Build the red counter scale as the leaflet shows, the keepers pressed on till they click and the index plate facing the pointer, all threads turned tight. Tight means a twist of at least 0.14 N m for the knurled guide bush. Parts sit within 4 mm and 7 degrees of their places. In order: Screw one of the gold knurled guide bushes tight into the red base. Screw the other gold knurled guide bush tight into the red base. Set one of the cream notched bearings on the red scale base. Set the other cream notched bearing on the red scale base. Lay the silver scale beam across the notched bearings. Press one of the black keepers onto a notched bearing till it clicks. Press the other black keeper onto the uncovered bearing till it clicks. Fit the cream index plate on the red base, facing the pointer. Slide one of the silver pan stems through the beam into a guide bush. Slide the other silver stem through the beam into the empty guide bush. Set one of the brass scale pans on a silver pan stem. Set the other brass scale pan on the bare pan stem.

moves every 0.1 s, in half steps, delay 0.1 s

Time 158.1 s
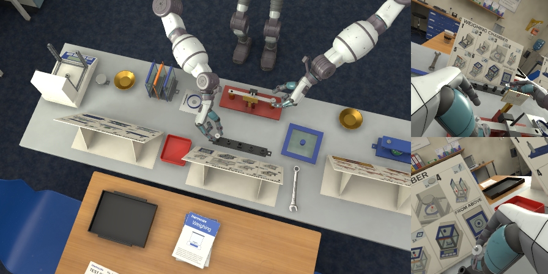C569 R489968427553557437422502437008t521537653i524576655m509554582e432934581 L557954466419557511512497599026t521474653i522410654m509446593e691887552

R505440521502488501500m500501497
R514438546500476500500e439456523
R518440572500464500500e420442536
R523446588501456498500e415430543
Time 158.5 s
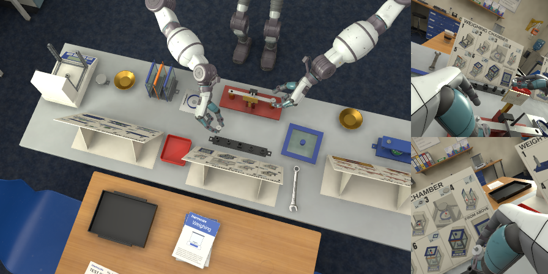C569 R491955434559557444430502428008t521537653i524576655m509555579e424928583 L557954466419557511512497599026t521474653i522410654m509446593e691887552

R526454595501452498500e417420544
R528462599503448500500e422408537
R529472594503450500500e433402528
R524480583501456498500e449402520
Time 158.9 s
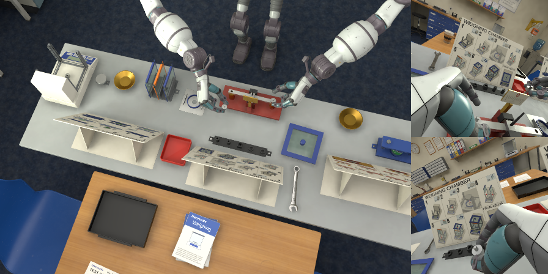C569 R498946456575558467459502409008t521537653i524576655m509555578e407912592 L557954466419557511512497599026t521474653i522410654m509446593e691887552

R523486575501458498500e462404512
R521496571503460500500e473430510
R520506568503464500500e483478517
R520512558501468498500e494526523
